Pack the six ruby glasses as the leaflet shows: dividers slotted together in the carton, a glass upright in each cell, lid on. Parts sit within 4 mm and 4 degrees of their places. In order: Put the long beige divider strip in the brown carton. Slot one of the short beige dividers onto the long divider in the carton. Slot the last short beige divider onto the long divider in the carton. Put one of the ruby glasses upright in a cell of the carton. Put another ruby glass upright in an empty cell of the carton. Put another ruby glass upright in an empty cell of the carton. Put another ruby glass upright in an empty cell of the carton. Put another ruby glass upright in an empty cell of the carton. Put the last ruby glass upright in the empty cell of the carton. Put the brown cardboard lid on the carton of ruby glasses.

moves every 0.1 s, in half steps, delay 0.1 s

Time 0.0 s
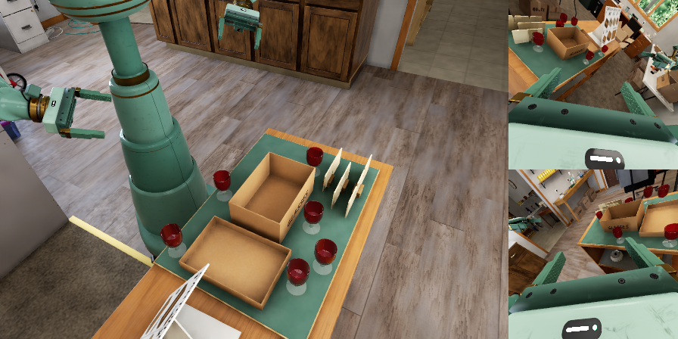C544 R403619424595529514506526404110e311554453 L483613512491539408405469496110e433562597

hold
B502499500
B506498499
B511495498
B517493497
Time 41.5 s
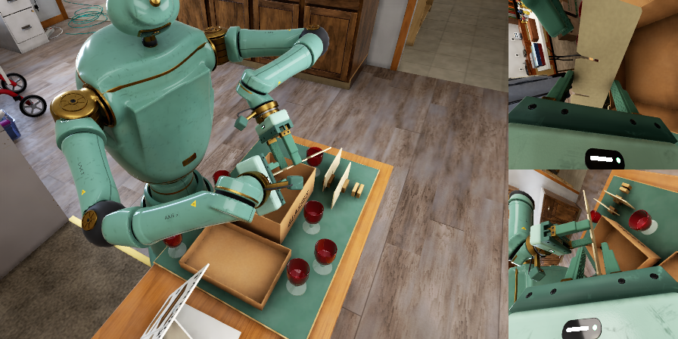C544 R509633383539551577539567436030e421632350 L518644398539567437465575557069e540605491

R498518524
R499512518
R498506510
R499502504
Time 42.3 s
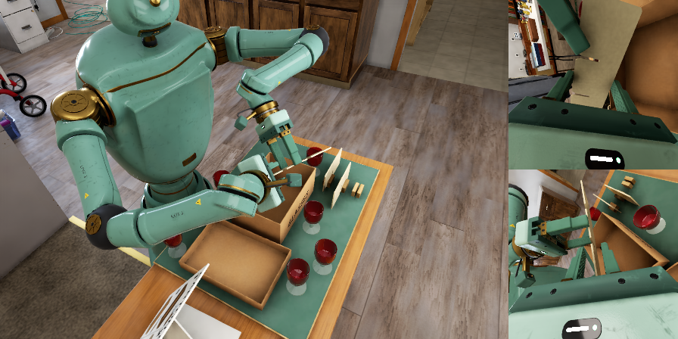C544 R509638389538551577539566436016e421636351 L518644398539567437465575557069e540605491

hold
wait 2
L500498502500500500514
L500498502500500500513
hold
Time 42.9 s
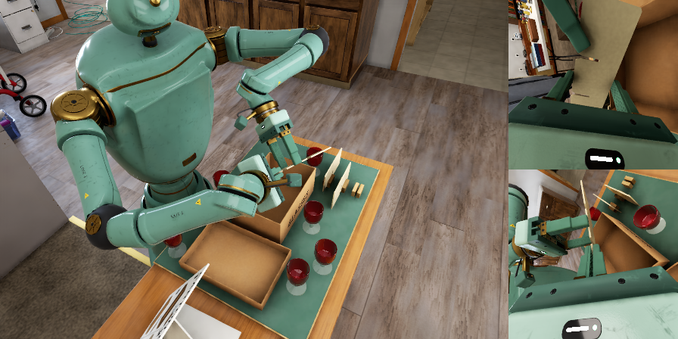C544 R509638389538551577539566436002e421636351 L518644398539567436465574557080e540606491

hold
L494488513
L485470534500500502500
L494464552500498512500
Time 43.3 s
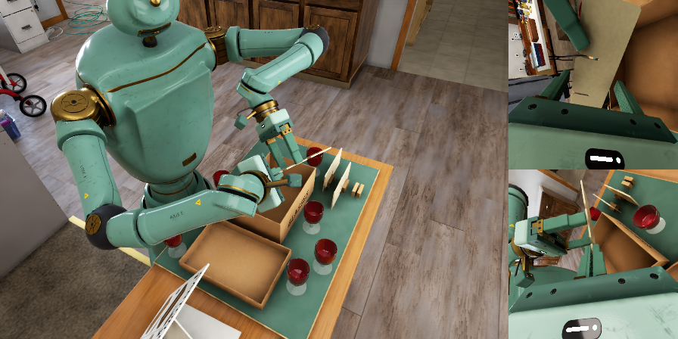C544 R509638388538551577539566436002e421636351 L518643399539567436465575557082e541605492

L517474559500498524500
L538488554499498532460
L549502548500496536460
L553508540500496536460
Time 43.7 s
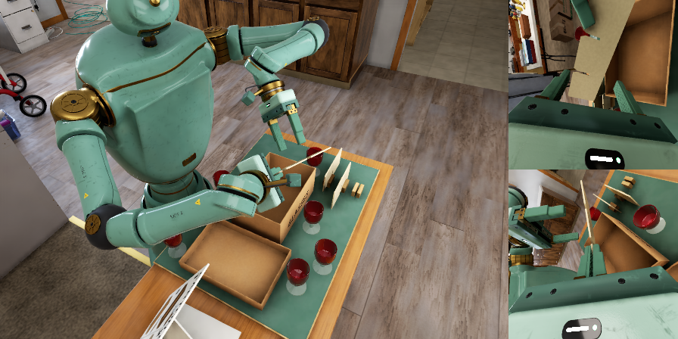C544 R509638388538551577539566436002e421636351 L521637411529572437453568556068e543606506

L553508538500498536484
R497500504497496495500 L553508536500498536500
R493500505490490488500 L553508536499496536500
R489502504484486483500 L551508536499496536500
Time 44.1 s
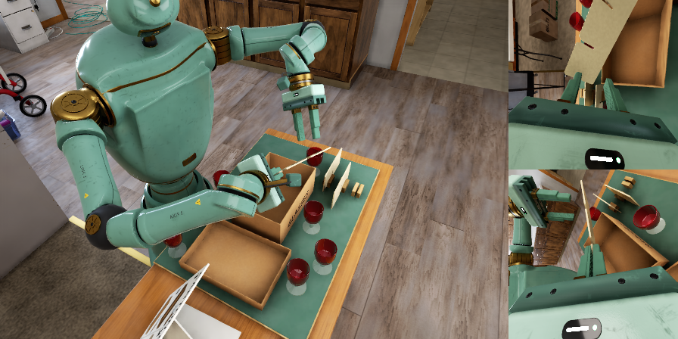C544 R509638389538552577541565436002e421636351 L532639419510578438435552555042e543613522

R487502504481482481500 L551508536500498536500
R487502504481480479500 L553510534500498536500
R487502504481480479500 L554512531500496536500
R487504504479482479500 L553514526500496536500
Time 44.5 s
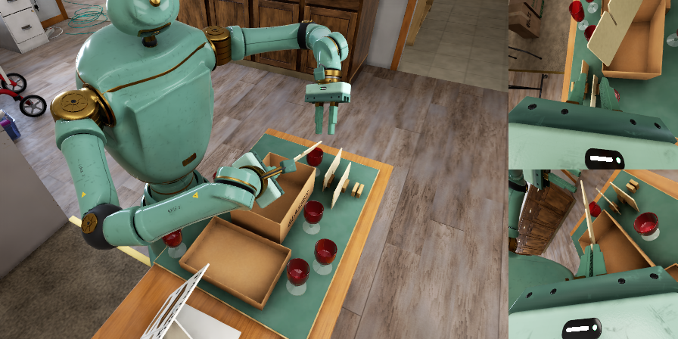C544 R507639390536557574557549434002e420635350 L544641426489578438422532554026e541617530

R487504506479482479500 L554520520499496536500
R487504504481480479500 L554534506499496534500
R487506504481480479500 L551550484501498531500
R487508504481480479500 L538558463501498522500
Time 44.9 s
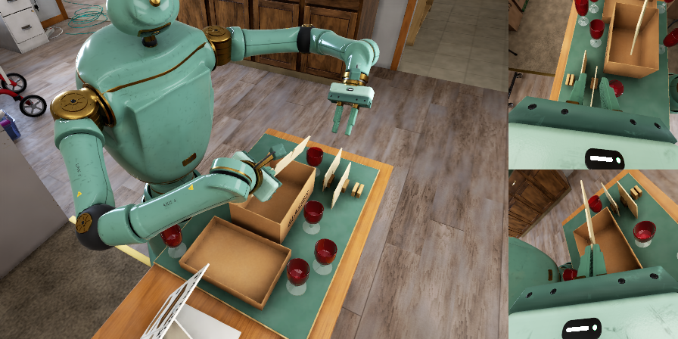C544 R504640391536562570573528438002e418633349 L556646430470572437414509551026e541620529

R487510504481482479500 L519556452500498510500
R489514504481482481500 L506540460
R489522504484484483500 L499518480
R493520503490490488500 L499504496
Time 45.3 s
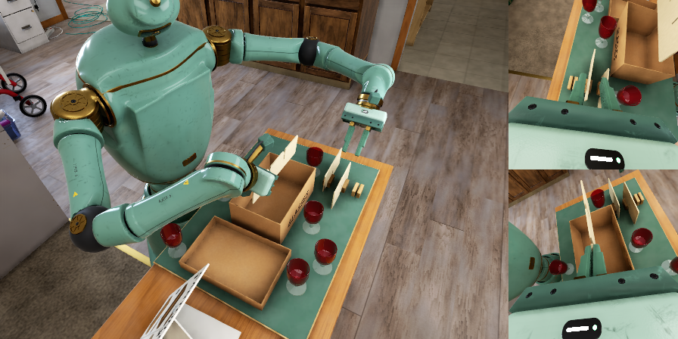C544 R502642391536567565584507446002e415633348 L562658422463568437414499551026e543625517

R496508501495496493500
R498500502
hold
hold
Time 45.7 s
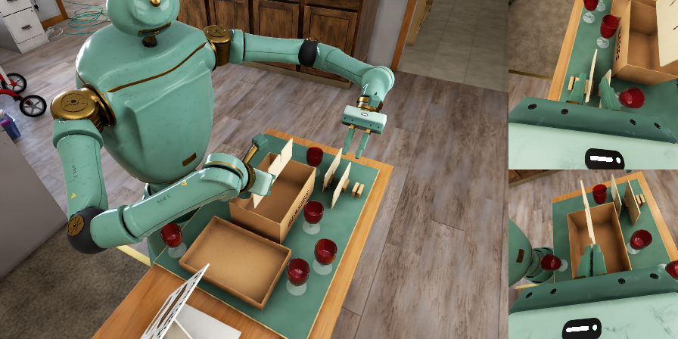C544 R501645392537568563586500450002e414634347 L561658421463569437414500550026e543626517

R500510500500500502500
R500522500
R500528502
R500532502
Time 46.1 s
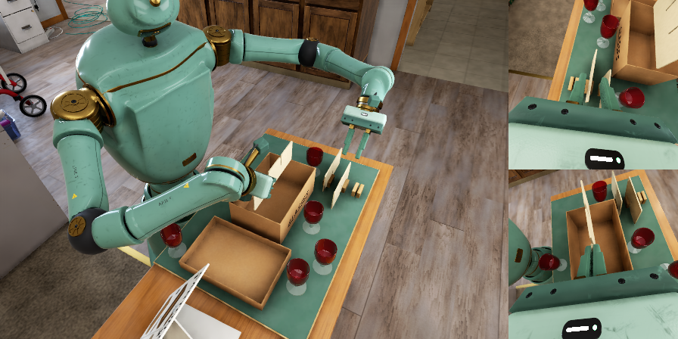C544 R501648392536568563587500450002e414635348 L561658421464569437414500550026e543626517

R498540500
R498548500
R498552500
R498552502e493532509
